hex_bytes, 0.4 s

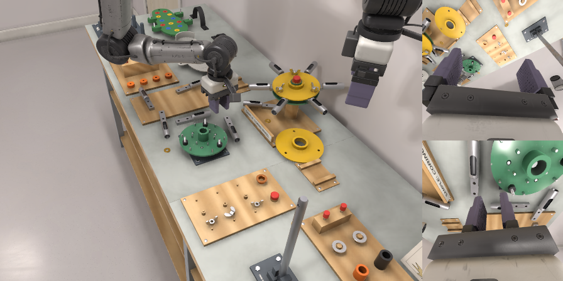R 26 652 856, -1 100 0, -83 -1 -55, 26. L 281 381 566, 0 100 0, -37 0 -93, 94. Base. Camera 756, 0 68 73, 100 0 0

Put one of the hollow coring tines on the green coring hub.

7A56269F880E800BACB94800800800800800800004800800800
